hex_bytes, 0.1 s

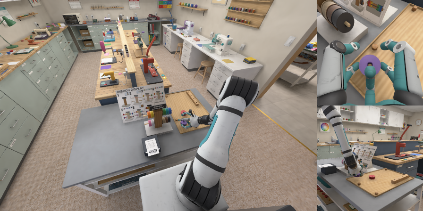R 215 782 580, -64 64 42, 76 62 20, 56, tips 0 -53 147, 50 -17 147, 19 29 148, 13 -17 94, -34 -10 148. Base. Camera 844, 0 71 70, 100 0 0

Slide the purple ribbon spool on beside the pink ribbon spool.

8057D57DF7FC7DE7F2BD7800800800800800800800800800800800800800800800800800800
